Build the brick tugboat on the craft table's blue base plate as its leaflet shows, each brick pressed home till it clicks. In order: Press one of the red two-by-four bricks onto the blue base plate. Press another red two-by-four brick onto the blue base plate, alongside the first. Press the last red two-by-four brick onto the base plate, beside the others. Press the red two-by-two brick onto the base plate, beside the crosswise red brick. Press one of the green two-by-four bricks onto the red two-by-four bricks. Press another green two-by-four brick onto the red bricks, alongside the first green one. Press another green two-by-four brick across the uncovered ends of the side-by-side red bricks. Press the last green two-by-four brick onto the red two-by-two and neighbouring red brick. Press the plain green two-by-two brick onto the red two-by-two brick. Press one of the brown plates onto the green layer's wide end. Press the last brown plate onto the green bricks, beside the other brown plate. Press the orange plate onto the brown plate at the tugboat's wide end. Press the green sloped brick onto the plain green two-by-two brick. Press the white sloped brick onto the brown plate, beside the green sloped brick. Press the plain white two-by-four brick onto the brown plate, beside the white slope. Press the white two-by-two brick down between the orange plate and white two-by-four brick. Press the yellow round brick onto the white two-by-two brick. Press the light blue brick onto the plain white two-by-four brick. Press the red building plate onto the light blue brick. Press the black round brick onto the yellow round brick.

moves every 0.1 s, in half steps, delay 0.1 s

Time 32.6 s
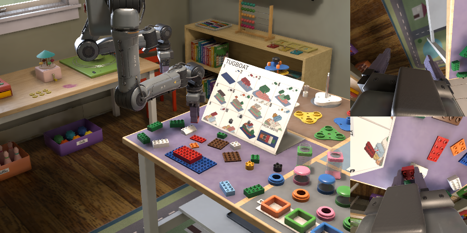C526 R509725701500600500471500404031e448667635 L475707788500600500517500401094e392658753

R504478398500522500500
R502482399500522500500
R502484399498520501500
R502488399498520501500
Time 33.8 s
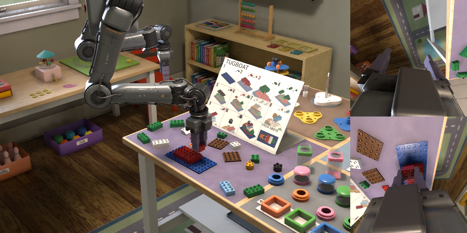C526 R510724638500600500429500430031e422662636 L475707788500600500517500401094e392658753

R503544482
R501530496
R500516500
R501506502
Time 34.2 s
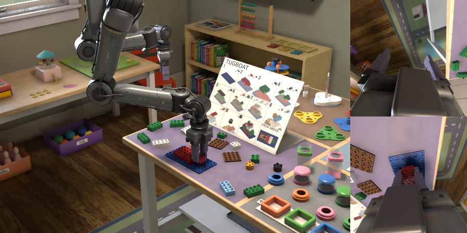C526 R510733634500600500426500432031e424663646 L475707788500600500517500401094e392658753

hold
hold
R499502502500502500500
R497506505
R497506503
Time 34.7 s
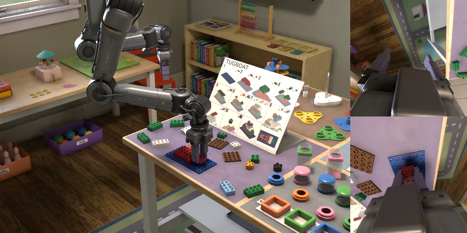C526 R510733634500600500426500433031e424662646 L475707788500600500517500401094e392658753

R498506501
R500508500
R500510500
R500514500
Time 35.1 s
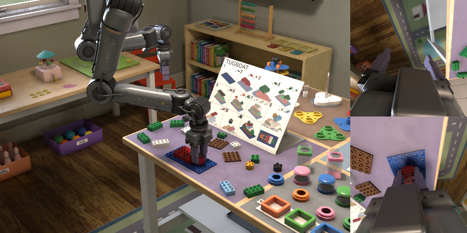C526 R510734635500600500426500433031e424662647 L475707788500600500517500401094e392658753

R500518500
hold
hold
R500508500
R500502500500500500510
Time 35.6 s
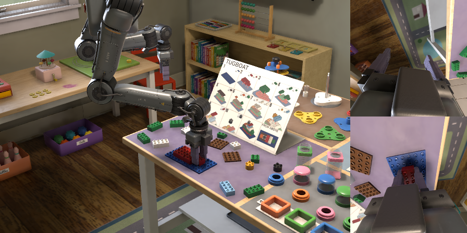C526 R510735635500600500426500433031e424662647 L475707788500600500517500401094e392658753

R500500500
hold
hold
hold
hold
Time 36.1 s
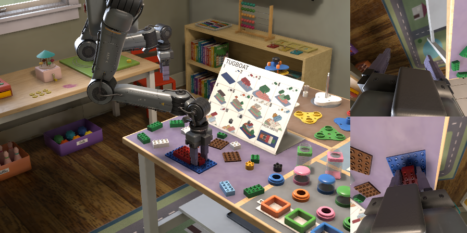C526 R510735635500600500426500433041e424663647 L475707788500600500517500401094e392658753

R502496499
R506482494500502500500
R516468483500504500500
R534464462500508500500
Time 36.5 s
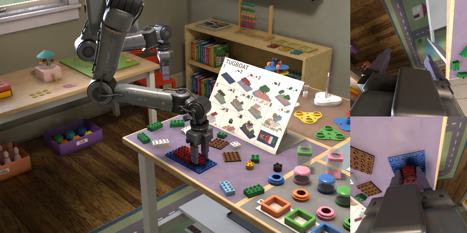C526 R511732633500600500425500434041e425663645 L475707788500600500517500401094e392658753

R552468444500512500536
R561476433500512500500
R564486428500510500500
R566492428498510501500
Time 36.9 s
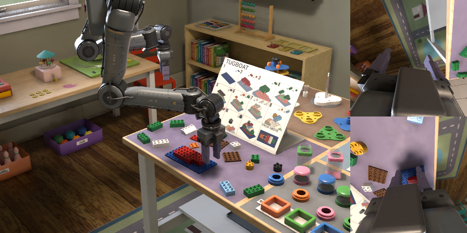C526 R524726619500600501420500441041e438666642 L475707788500600500517500401094e392658753

R567494427498510501500
R567498425500510500500
R567502425500510500500
R567506427499510498500
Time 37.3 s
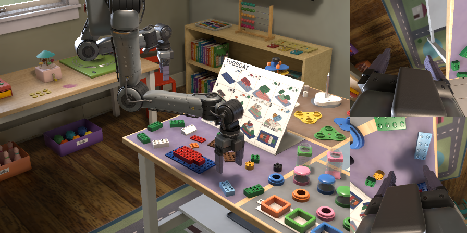C526 R539726603499600500415500447077e457667637 L475707788500600500517500401094e392658753

R566508428499510498500
R558512436500510500500
R550514445498510501500
R536516460498508499500
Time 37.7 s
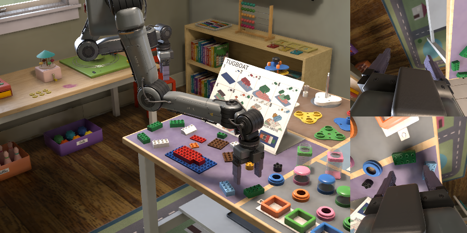C526 R552728589499600500411500454077e475664631 L475707788500600500517500401094e392658753

R521514475499506498500
R509510489
hold
hold
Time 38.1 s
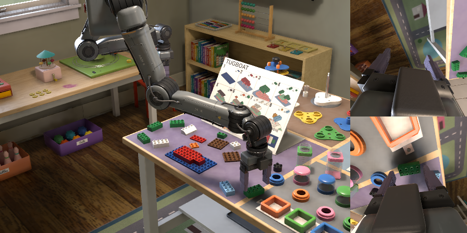C526 R555730585500600500410500456077e479662630 L475707788500600500517500401094e392658753

hold
R497516503
R495530506
R495530506
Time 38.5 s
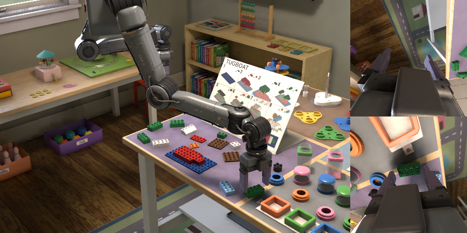C526 R554733585500600500410500456077e479662631 L475707788500600500517500401094e392658753

R499520502500500500460
R502510499500500500460
R502504499500500500460
hold
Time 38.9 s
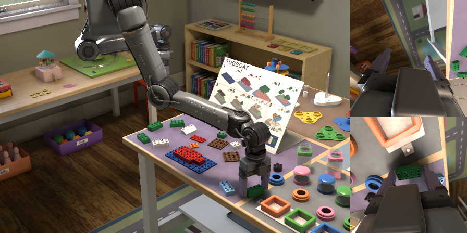C526 R554737586500600500410500456068e480662631 L475707788500600500517500401094e392658753

R500500500500500500460
R500498500500500500490
R498496501500500500490
R492486509500508500490
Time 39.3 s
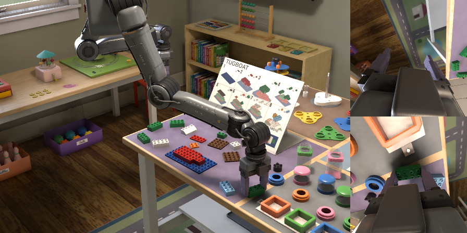C526 R554736586500600500410500456063e480662631 L475707788500600500517500401094e392658753

R483474520500516500500
R469470537500530500500
R454472556501542502500
R441476573501548502500
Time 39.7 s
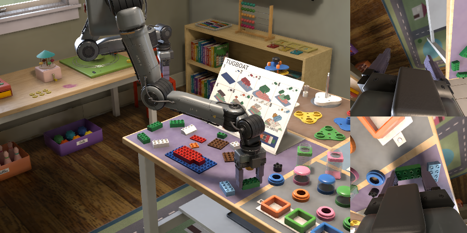C526 R548730594500600500403500477063e470665635 L475707788500600500517500401094e392658753

R433480581500546500500
R430486584500544500500
R430490586501542502500
R430492584501542502500
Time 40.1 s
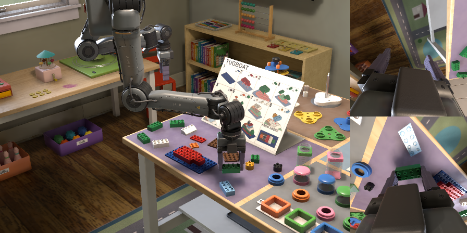C526 R533726612500600500401500510063e452667638 L475707788500600500517500401094e392658754

R430494584501542502500
R428498585502540501500
R430500586502542499500
R430500586500546500500
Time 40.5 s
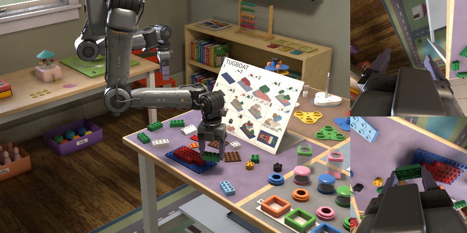C526 R517725631501600500409500541063e436666635 L475707788500600500517500401094e392658753

R431504582501546502500e451486475
R441506568501544502500e455486491
R453508558500540500500e463488501
R470510539500528500500e474492510
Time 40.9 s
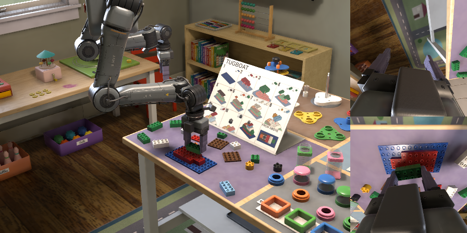C526 R504727646500600500428500569063e426663631 L475707788500600500517500401094e392658753

R482512522500516500500e483496518
R493506511e491498513
R497502505500502500500e497500505
hold
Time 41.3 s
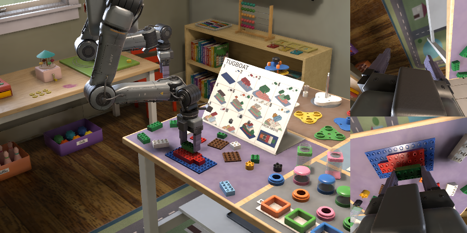C526 R502728650500600500433500574063e424662634 L475707788500600500517500401094e392658753

R501500498
hold
R502502499
R502506499
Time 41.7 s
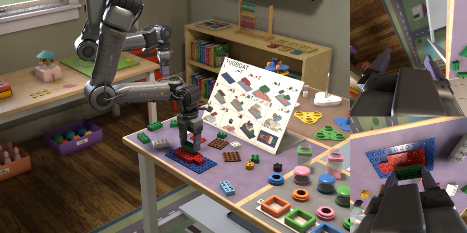C526 R502728649500600500433500574063e424662634 L475707788500600500517500401094e392658753

R502508499
R500506500
R500506500
R499510498
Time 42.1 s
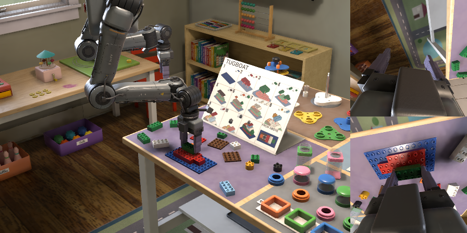C526 R502730650500600500433500574063e423662638 L475707788500600500517500401094e392657753

R500516500
R500524500
hold
R499516498
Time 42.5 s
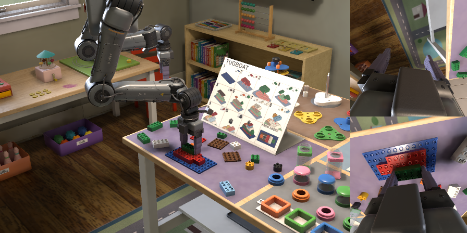C526 R502731650500600500433500574064e422662642 L475707788500600500517500401094e392657753

hold
hold
R499506498
R499502498500500500510
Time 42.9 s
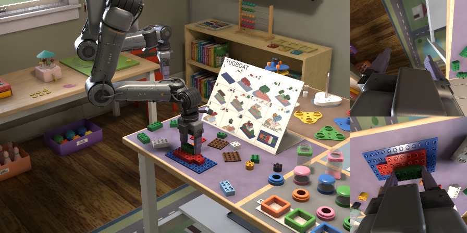C526 R502731650500600500433500574063e422662642 L475707788500600500517500401094e392657753

R499500498500500500509
hold
hold
R501496502
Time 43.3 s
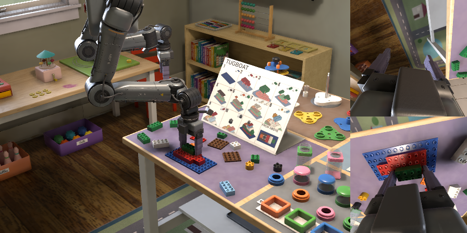C526 R502731649500600500433500574073e422662641 L475707788500600500517500401094e392658753

R501476502
R495456504
R467460523500506500500e503486394
R435474547500512500504e485478417
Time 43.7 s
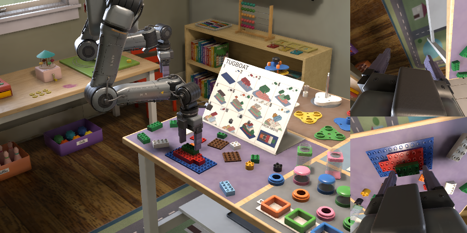C526 R500724651500600499434501575072e425661624 L475707787500600500517500401094e392658753

R413490564501512502500e480476435
R412500567502510499500e492478448
R412506569502510499500e512488452
R412508569502510501500e536490455
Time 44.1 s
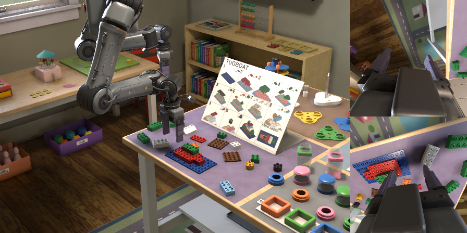C526 R480724666500600500441500581076e424657610 L475707788500600500517500401094e392658754

R412510569501510502500e555502468
R414514566500510500500e564514497
R422518560500510500500e544520522
R432518552501510502500e513520536
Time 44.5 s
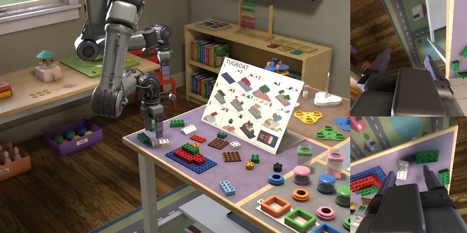C526 R462727680500600500447501585076e437659608 L475707788500600500517500401094e392657753

R451518538501508502500e476510532
R468518525e456500522
R485512511500502500500e468498510
hold
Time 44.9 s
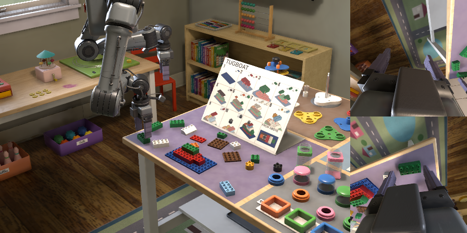C526 R454731685500600500451500587076e431660613 L475707788500600500517500401094e392658753

hold
hold
R499514502
R501528504500502500500
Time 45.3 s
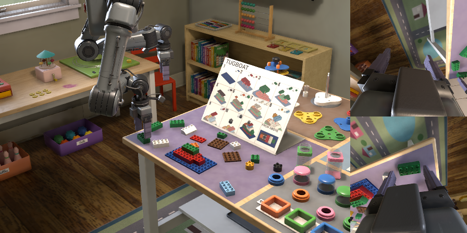C526 R454732686500600500451500587076e428659613 L475707788500600500517500401094e392658753

R499528502e434484516
R500522500e448486516
R500512500e473492508
Re492498500
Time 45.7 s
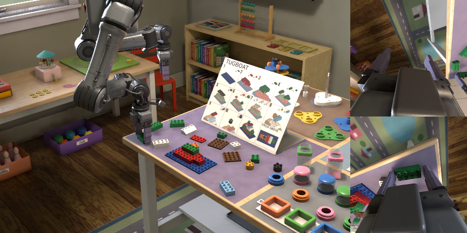C526 R454737686500600500452500588076e418657617 L475707788500600500517500401094e392658753

hold
R499500498500500500460
R500500500500500500460
R500500500500500500460
hold
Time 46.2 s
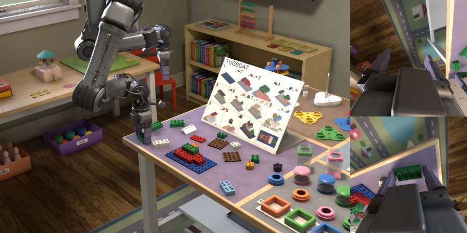C526 R454737686500600500452500588069e418656616 L475707788500600500517500401094e392658753

R500500500500500500460
R500500500500500500490
R502496499500500500490
R503482497500498500490e508504500
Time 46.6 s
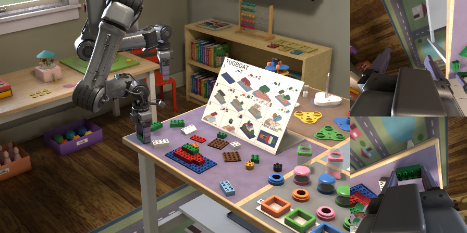C526 R454736686500600500452500588063e418657616 L475707788500600500517500401094e392658753

R508468491e527510494
R522460476500496500500e553512475
R543458457500492500500e583510451
R557462441500490500500e567492433
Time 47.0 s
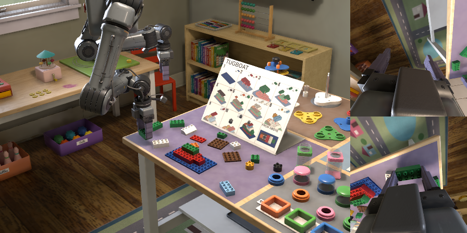C526 R459728681500600500448500586063e429658610 L475707788500600500517500401094e392658753

R565470434498490501500e506478444
R569476433500490500500e442472482
R569482431500490500500e412478519
R570488428500490500500e415488549
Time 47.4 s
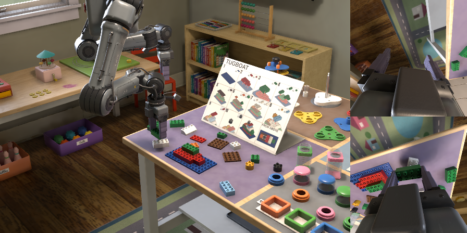C526 R474722666499600501442499581063e421654606 L475707788500600500517500401094e392658753

R573492425499490498500
R573500423499490498500
R569508426498490499500
R556520439498492499500
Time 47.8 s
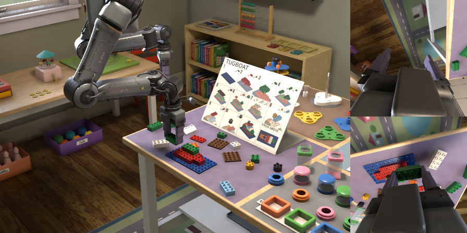C526 R490722650500600500436499577063e411655624 L475707788500600500517500401094e392658753

R545528455499492498500
R522530476
R506526494
R500516500498500501500
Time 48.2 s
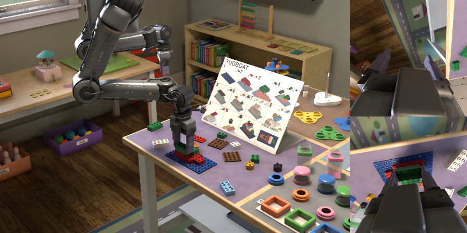C526 R495727643500600500433500574063e412657640 L475707788500600500517500401094e392658753

hold
hold
R500500500
hold
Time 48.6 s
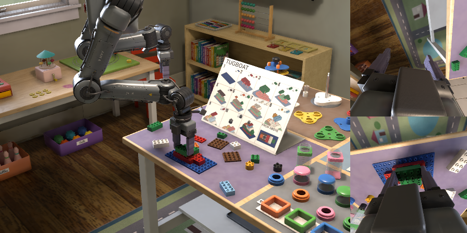C526 R495728643500600500433500574063e412658639 L475707788500600500517500401094e392658753

R502502501
R503506503
R503506503
R501506502
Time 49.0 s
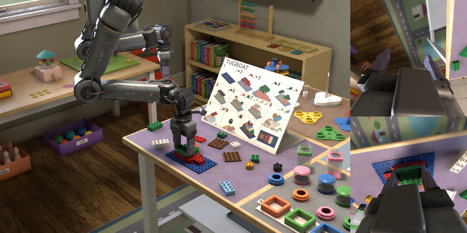C526 R496729644500600500433500574063e412658640 L475707788500600500517500401094e392658753

R500508500
R498510501
R498516501
R498524501
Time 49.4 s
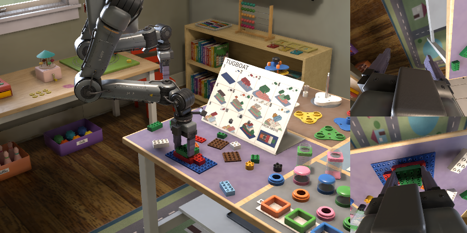C526 R496730644500600500433500574063e412658642 L475707787500600500517500401094e392658753

R498524501
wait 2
R498508501
R498502501500500500510
R498500501
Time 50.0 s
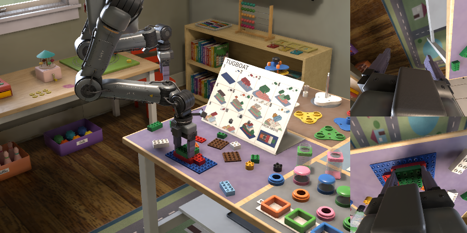C526 R496731644500600500433500574063e412658644 L475707788500600500517500401094e392658753

hold
hold
hold
hold
R500496500
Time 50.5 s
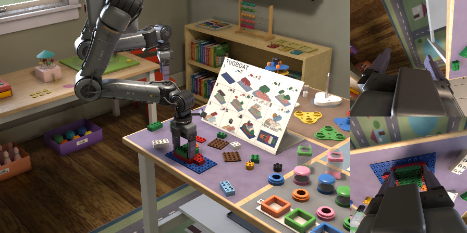C526 R496731644500600500433500574073e412658644 L475707788500600500517500401094e392658753

R502478499
R501462504500498500500
R497462532500484500500
R494474569500468500504
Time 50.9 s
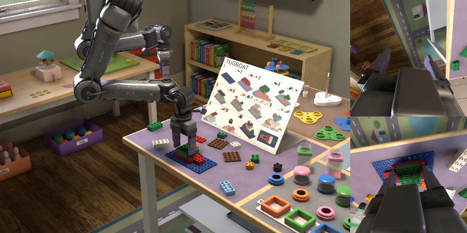C526 R496725645500600500431500573073e414658630 L475707787500600500517500401094e392658753

R492486590501462502500
R492494597501464502500
R493500599502466499500
R491504601502468499500
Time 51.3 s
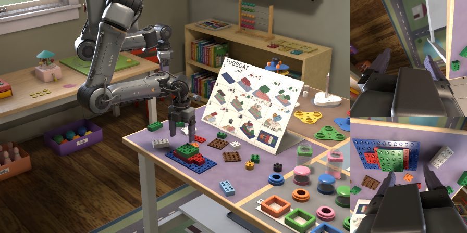C526 R494723664500600499414500552077e428659614 L475707788500600500517500401094e392658753

R490506604502470501500
R493506600502472499500
R494506602502472499500
R491508601501472502500
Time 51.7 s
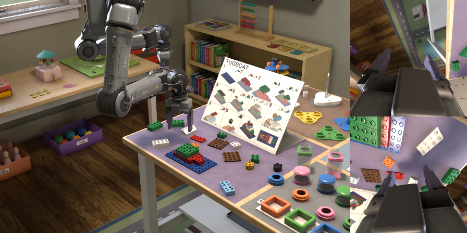C526 R492724686500600500405501531077e443664618 L475707788500600500517500401094e392658754

R491512601501470502500
R493514599502468499500
R494514588502466499500
R493514573502468499500
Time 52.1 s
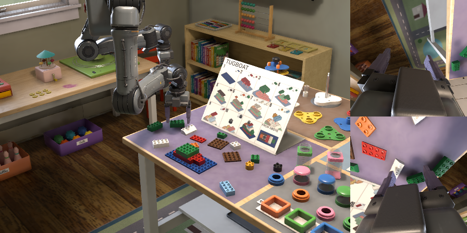C526 R490727707500600499400500508077e451667632 L475707788500600500517500401094e392658754

R496516554502478499500
R496516535501486502500
R498510515
R499502504
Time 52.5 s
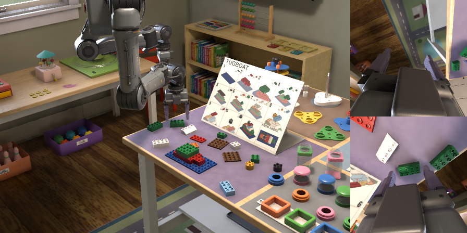C526 R489730717500600500400500493077e451667639 L475707788500600500517500401094e392658754

hold
hold
R498516501
R498530501
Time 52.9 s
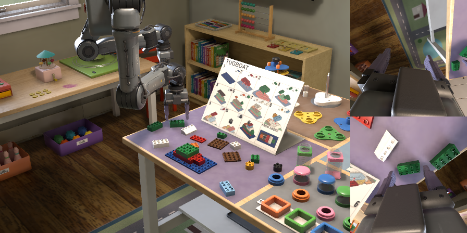C526 R489731718500600500400500492077e450667640 L475707788500600500517500401094e392658753

R496530501
R500522500
hold
R500502500
